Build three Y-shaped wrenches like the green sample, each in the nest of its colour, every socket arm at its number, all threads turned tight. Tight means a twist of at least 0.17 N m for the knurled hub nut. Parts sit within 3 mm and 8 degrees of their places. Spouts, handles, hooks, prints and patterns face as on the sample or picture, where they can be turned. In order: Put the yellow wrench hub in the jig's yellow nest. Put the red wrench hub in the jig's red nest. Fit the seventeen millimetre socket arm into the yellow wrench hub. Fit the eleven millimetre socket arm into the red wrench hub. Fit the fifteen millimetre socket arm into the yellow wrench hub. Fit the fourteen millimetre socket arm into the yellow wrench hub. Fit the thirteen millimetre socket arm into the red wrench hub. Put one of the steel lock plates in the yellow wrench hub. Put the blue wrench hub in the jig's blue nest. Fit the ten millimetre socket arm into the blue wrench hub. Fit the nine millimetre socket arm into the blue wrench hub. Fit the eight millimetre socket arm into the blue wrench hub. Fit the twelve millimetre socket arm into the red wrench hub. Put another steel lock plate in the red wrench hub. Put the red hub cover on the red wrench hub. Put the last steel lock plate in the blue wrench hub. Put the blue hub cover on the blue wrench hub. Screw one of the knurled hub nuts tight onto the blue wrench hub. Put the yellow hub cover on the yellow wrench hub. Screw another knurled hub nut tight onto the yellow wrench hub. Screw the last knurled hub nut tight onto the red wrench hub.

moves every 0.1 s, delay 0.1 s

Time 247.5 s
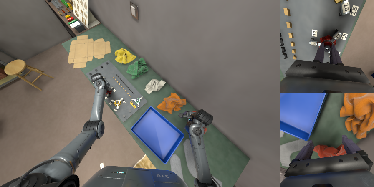C568 R584684265500600500507500600094e579645180 L422705338500600500413500451023e434641250

L500501500500556501500
L500501501500556500500
L499501501500556500500
L499501501500555500500
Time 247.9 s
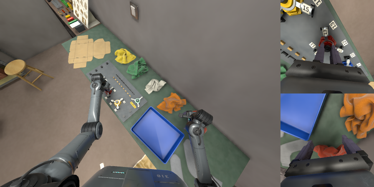C568 R584684265500600500507500600094e579645180 L422705338500600500403500524023e432641249

L500501500500555500500
L500501500501556500500
L500501500500556500500
L500501501500555500500
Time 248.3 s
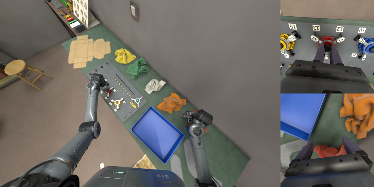C568 R584684265500600500507500600094e579645180 L422705338500600500455500589023e429641250

L500501500500555500500
L500501500500555500500e490495507
L500501500500555500500
L500501500500555500500
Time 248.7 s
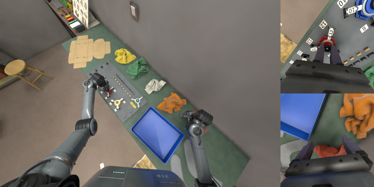C568 R584684265500600500507500600094e579645180 L422705338500600500547500588023e424637254

L500501500500555500500
L500501500500555500500
L500501500500555500500
L500501500500555500500e485488511
